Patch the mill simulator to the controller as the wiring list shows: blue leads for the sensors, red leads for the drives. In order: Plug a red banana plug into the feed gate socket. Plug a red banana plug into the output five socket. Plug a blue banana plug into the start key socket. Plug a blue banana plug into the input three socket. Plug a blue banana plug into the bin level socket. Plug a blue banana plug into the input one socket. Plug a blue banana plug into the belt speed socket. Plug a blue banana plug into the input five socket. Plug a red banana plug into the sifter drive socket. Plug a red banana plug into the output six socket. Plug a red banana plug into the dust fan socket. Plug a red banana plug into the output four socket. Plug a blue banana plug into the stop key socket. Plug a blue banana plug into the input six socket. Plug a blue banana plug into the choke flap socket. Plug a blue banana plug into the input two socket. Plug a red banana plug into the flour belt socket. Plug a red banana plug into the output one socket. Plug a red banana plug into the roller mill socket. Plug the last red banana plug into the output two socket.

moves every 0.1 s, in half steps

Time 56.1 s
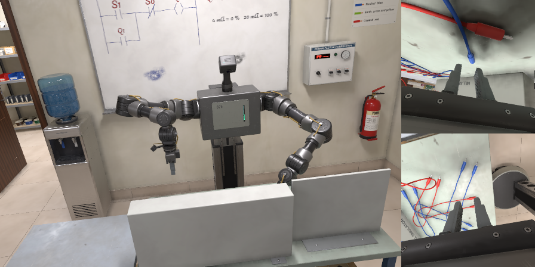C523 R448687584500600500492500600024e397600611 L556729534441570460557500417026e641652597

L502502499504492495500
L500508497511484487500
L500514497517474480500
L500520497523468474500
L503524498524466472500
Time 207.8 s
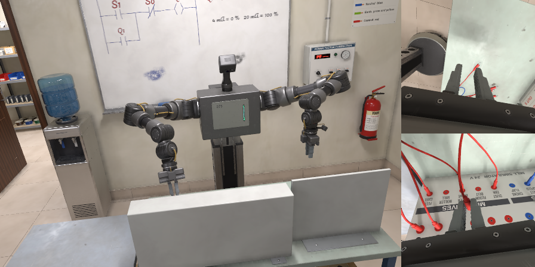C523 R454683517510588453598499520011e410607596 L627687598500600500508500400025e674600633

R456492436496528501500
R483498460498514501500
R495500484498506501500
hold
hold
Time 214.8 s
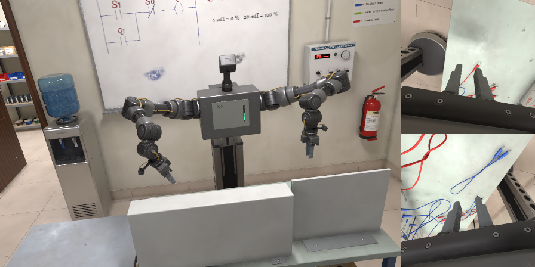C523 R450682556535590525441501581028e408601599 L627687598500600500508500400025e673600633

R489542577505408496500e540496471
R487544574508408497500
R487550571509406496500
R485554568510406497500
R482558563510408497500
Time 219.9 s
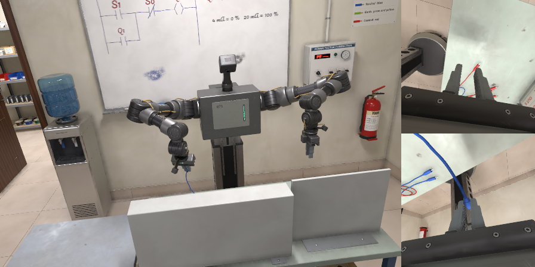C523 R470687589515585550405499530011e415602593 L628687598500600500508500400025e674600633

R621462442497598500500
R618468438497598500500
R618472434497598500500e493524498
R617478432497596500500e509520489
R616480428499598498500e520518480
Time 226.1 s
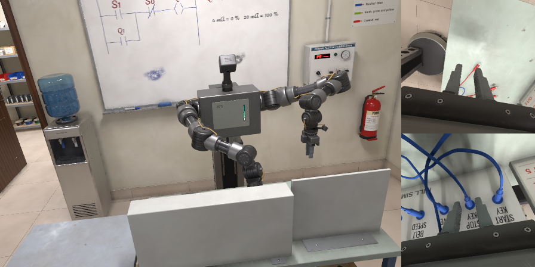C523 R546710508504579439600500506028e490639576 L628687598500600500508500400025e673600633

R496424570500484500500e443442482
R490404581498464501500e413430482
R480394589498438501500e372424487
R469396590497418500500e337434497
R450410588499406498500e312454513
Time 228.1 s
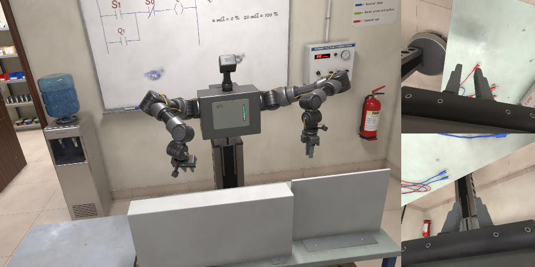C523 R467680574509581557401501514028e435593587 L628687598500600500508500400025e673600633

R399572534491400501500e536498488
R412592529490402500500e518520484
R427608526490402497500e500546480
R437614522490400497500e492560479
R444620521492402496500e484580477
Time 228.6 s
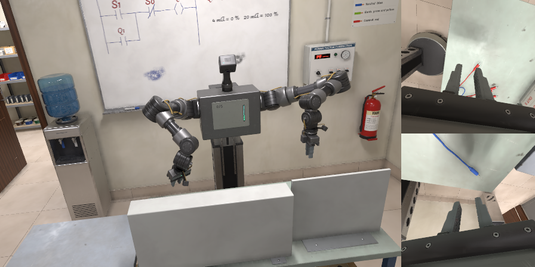C523 R448704580467586540423500436028e439599583 L627687598500600500508500400025e673600633

R448620521494406495500e476590480
R455608520496422495500e477588485
R465586516498440497500e483570490
R480550510498466497500
hold
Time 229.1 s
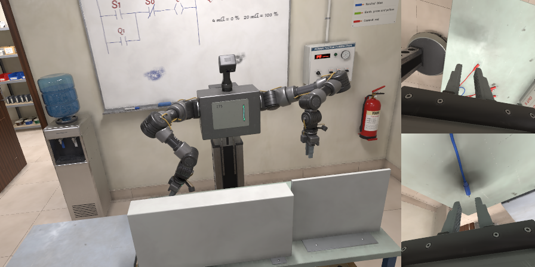C523 R440725584455588518465501406028e434617579 L627687598500600500508500400025e674600633

R500502500
hold
hold
hold
R498506501500500500497
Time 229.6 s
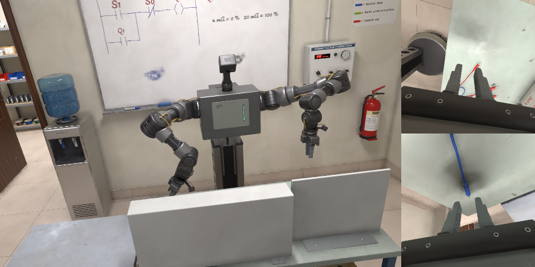C523 R440725584455588517464500407028e434617580 L627687598500600500508500400025e673600633

R496516501500502500500
R494530502500504500500
R493540500e492542499
R494540502499502498500e488544501
R496534501499502498500e487538502
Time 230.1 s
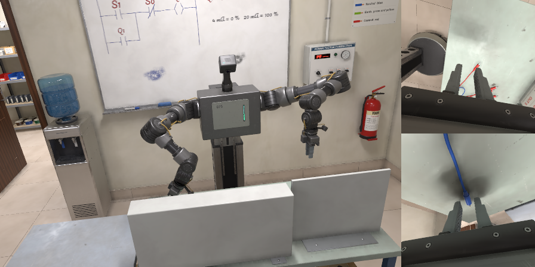C523 R438733584456588518462500407025e433624579 L627687598500600500508500400025e673600633

R498522501e496524501
R500514500e496518501
Re500506500
hold
hold
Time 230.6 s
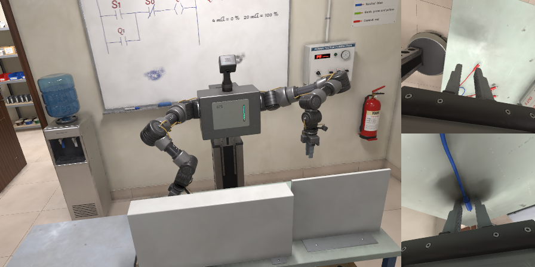C523 R438736584456588518462500407025e432628579 L627687598500600500508500400025e673600633

R500500500500500500475
hold
hold
hold
hold
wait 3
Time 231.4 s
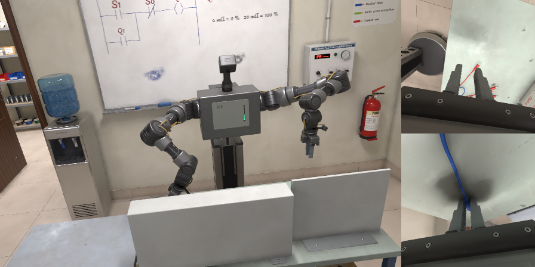C523 R438736584456588518462500407010e432628579 L627687598500600500508500400025e673600633

R502468503499526498500
R506436505498554497500
R511410502495576494500
R516404498491588491500
R526402491487594489500
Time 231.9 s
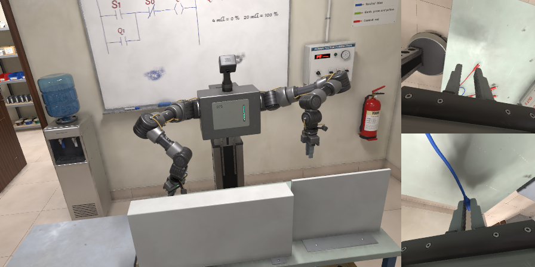C523 R440721584471590531425499433010e421618585 L627687598500600500508500400025e673600633

R533410484485594489500
R542422472481594491500e445460547
R548432460479596495500
R555448450480594500500
R559460445481594501500
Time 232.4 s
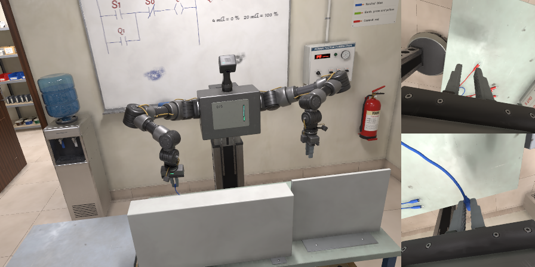C523 R451702577501596526400499508010e409609596 L627687598500600500508500400025e673600633

R560472439485594503500
R560478436488596504500
R559482435494596505500e523502481
R556480434497598502500e527498480
R553478434500596500500
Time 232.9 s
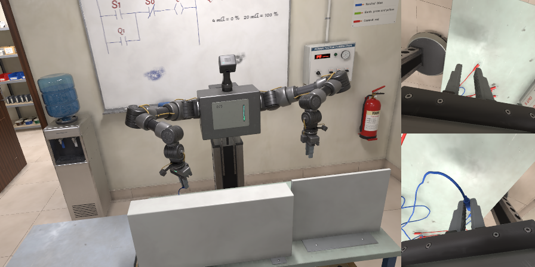C523 R465696561513598512437499578010e412609593 L627687598500600500508500400025e673600633

R553474434499596496500
R552472432501596492500
R549470432501596487500
R549468432500596483500
R550466429496594481500e508504494
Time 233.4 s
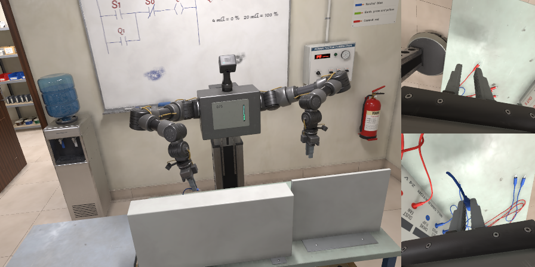C523 R478689545525597497513500599010e417612589 L627687598500600500508500400025e673600633

R550466426492594479500
R552464425489594481500
R553468424485594483500
R559472422484596485500
R562484422482594489500
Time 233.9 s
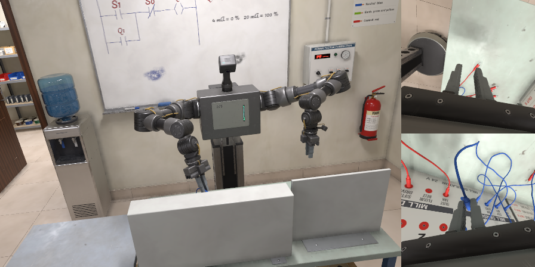C523 R490682526525591466581500559010e424613585 L627687598500600500508500400025e673600633

R560496426485588493500e610492457
R546506434489572498500
R529512444493556500500
R511510467496532501500
hold
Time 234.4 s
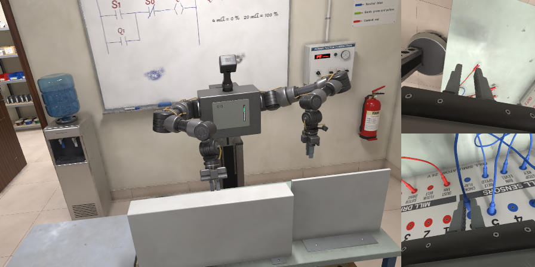C523 R501682511504587451600500508010e447613577 L628687598500600500508500400025e673600633

hold
R497498502500500500500
R500498500
hold
hold
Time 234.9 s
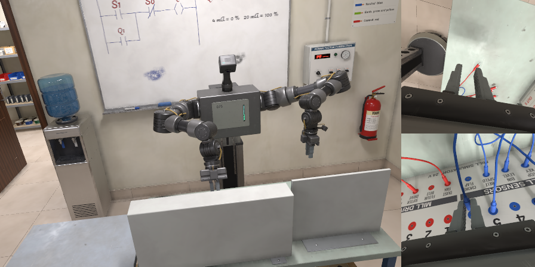C523 R500682511503587450600500506010e447613577 L627687598500600500508500400025e673600633

hold
hold
R498500501
hold
hold
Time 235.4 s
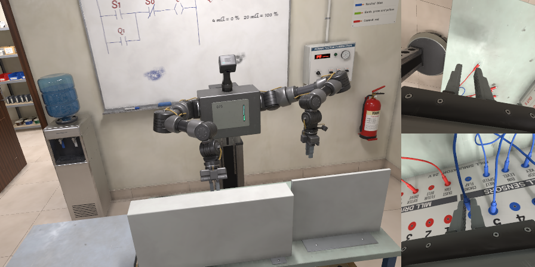C523 R500682511503587450600500507010e447613577 L627687598500600500508500400025e673600633

hold
hold
hold
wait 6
R499500496
R499500491
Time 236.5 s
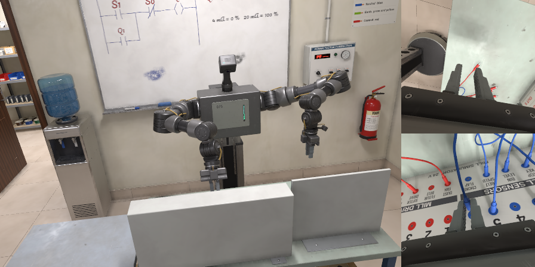C523 R500682511503587450600500507010e447613577 L627687598500600500508500400025e673600633

R498500487
R499500486
R501500487
R502500489
R500498490
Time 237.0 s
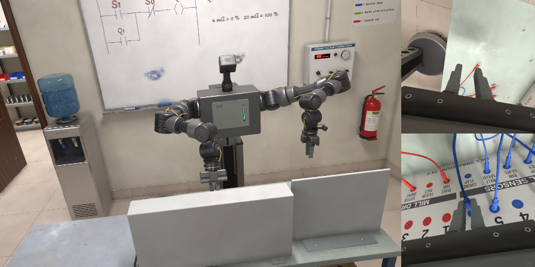C523 R500683508503587450600500506010e449614576 L627687598500600500508500400025e673600633

R500498490
R501500487
R501500487
R499500486
R498500484
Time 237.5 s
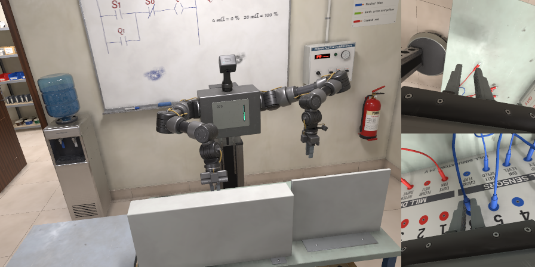C523 R501682505504587451600500507010e451614576 L628687598500600500508500400025e673600633

R498500484
R498500484
R499500481
R498500477
R498500477
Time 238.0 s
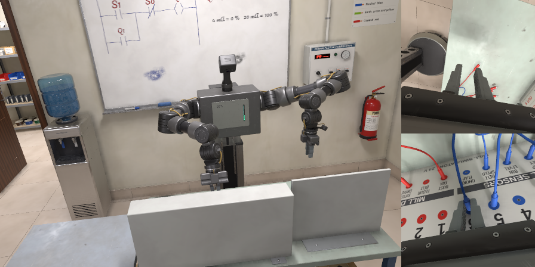C523 R501682504504588452600500507010e453614575 L627687599500600500508500400025e673600633

R497502480
hold
hold
hold
R497502492
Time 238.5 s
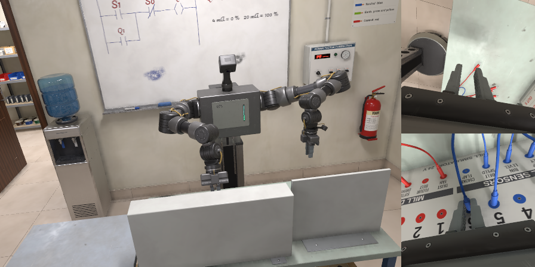C523 R501682503503588452600500507010e453614575 L627687599500600500508500400025e673600633

R496502501
R497502502
hold
hold
R497502502501500502514
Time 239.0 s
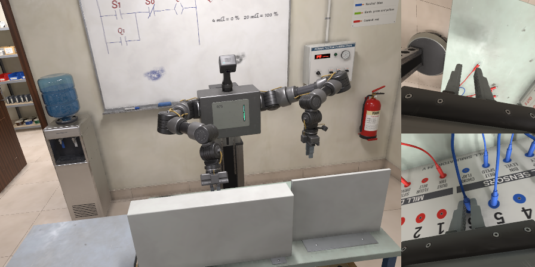C523 R501682503504587450600500507010e452614575 L628687598500600500508500400025e673600633

hold
hold
hold
R500496503500498500504
R503480515502480499500
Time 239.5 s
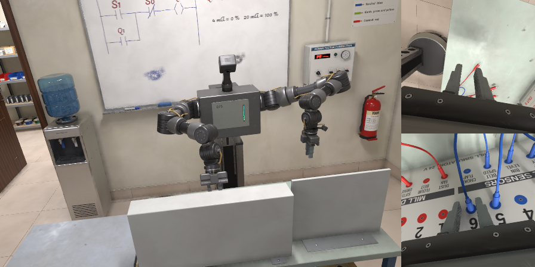C523 R500682504504587451600500508028e452614576 L627687598500600500508500400025e673600633

R506462532502456499500
R507442550506430501500e433458524
R506434562510414503500
R510440572513406508500
R512462581514404512500
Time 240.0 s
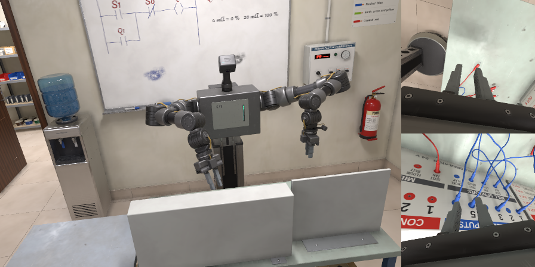C523 R502669517528590467575501566028e439606581 L627687598500600500508500400025e673600633

R514492584513402515500
R511516586513402518500e511476505
R508534583510402520500
R506540580507402520500
R505544575503402518500
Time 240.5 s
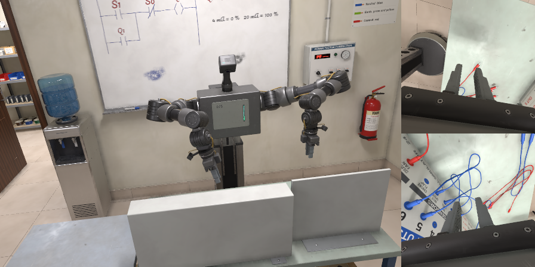C523 R505674537527596499502501600028e441601581 L627687598500600500508500400025e673600633

R503544572501402514500
R502544570498402511500e526488498
R502542570498402507500e522488499
R503540569500402503500e523490498
R503538569502402499500
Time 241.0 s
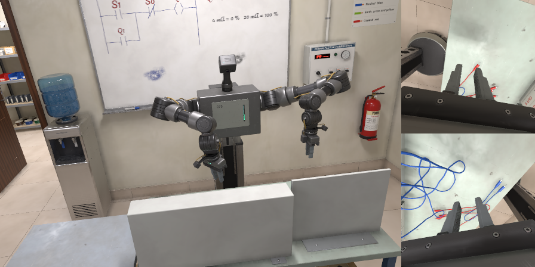C523 R506685554514598515427500569028e447599581 L627687598500600500508500400025e673600633

R503538569505402496500
R502536570509402496500
R500536572515402497500
R500536572518404497500e562496494
R499540570521404502500
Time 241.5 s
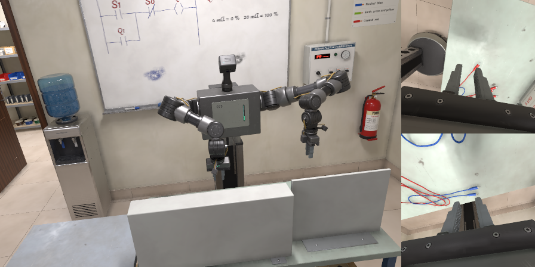C523 R506694572498595531400500492028e457598579 L627687598500600500508500400025e673600633

R497542564522404506500
R496548560523406508500
R493554555523406511500e615532498
R492560550519404516500e625540505
R493566545516404518500
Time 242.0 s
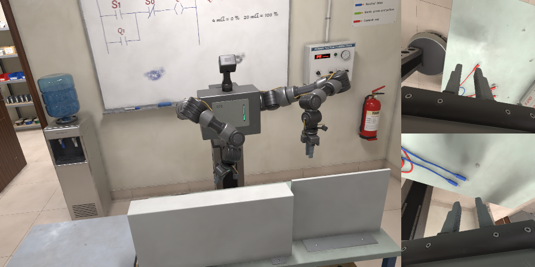C523 R504707585461587531437500422028e483603579 L627687598500600500508500400025e673600633

R494570539513406521500e626558520
R495574534509408519500e614568524
R497572527504418512500e596564526
R497560517500436507500e563556518
R500538510500462503500e531540509
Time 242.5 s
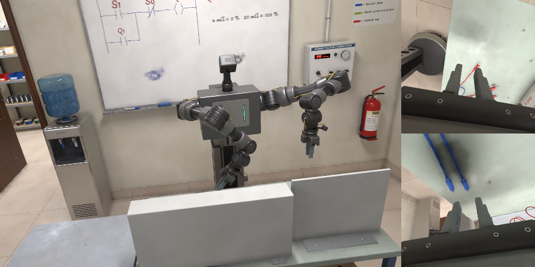C523 R504724592440580501499500400028e509618584 L628687598500600500508500400025e673600633

hold
hold
R502500499500500500500
R500500500
hold
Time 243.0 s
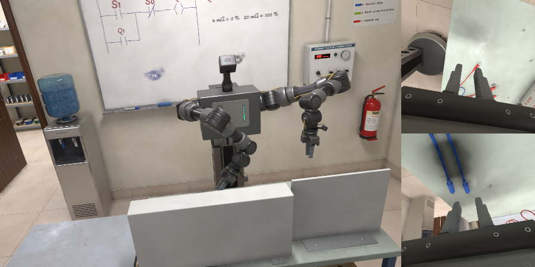C523 R504725592440580499503501400028e510620584 L627687598500600500508500400025e673600633

R497504500500500500497
R497512500
R496524501499502498500
R494536499
R494540499e490542490
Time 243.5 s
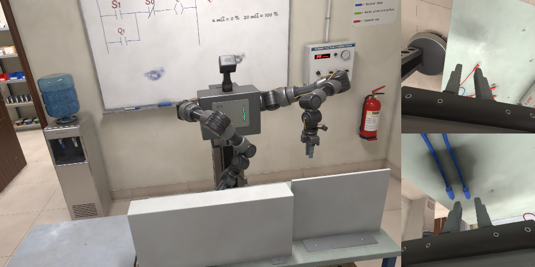C523 R503730592440580499502500400025e510624584 L627687598500600500508500400025e673600633

R496536501e486548488
R497528500
R499518498
R500508500
hold
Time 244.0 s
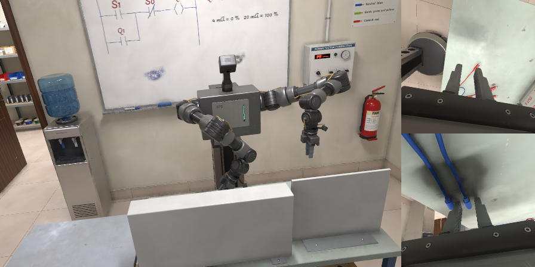C523 R503735592440580499502500400025e508631583 L627687598500600500508500400025e673600633

hold
R499500498500502500500
R499500498500502500475
hold
hold
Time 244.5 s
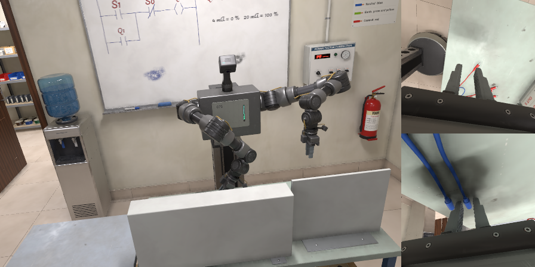C523 R502735592440580499501500400013e508631583 L627687598500600500508500400025e673600633

hold
hold
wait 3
R479476498499510498500
R454450494500520497500
R422430485499534496500
